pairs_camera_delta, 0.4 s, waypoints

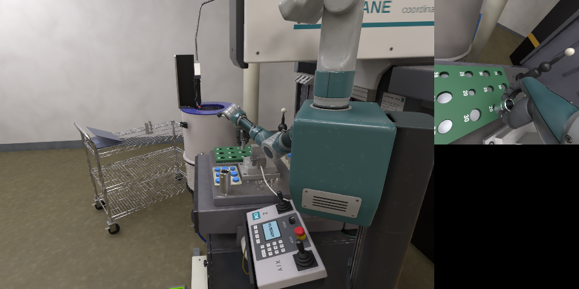R 140 -9 1397, 3 93 36, 66 -29 70, 23, tips 16 28 124, 24 65 125, 6 67 125, -10 43 56, -22 42 51. Base. Camera 610, -3 -93 -36

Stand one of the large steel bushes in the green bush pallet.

position x=-48 y=+30 z=+15 rotation rx=+0.2 ry=-0.2 rz=+0.1 grip=-15 thumb thumb_x=+1 thumb_y=+14 thumb_z=-4 index index_x=-1 index_y=-7 index_z=-2 middle middle_x=+0 middle_y=-7 middle_z=-3 ring ring_x=+0 ring_y=+0 ring_z=+0 little little_x=+0 little_y=+0 little_z=+0 | base forward=+0 left=+0 turn_left=+0.0
